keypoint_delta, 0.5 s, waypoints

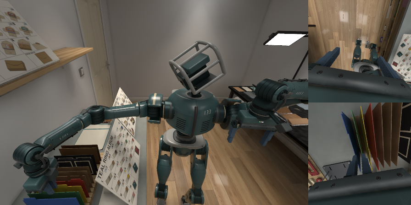R -400 587 312, 1 100 1, -5 -1 100, 12. L 358 379 384, 0 100 0, -99 0 11, 110. Base. Camera 1649, 1 50 87, 100 -2 0

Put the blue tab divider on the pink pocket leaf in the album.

R486542483501500498501500498 L500500500 B500500500
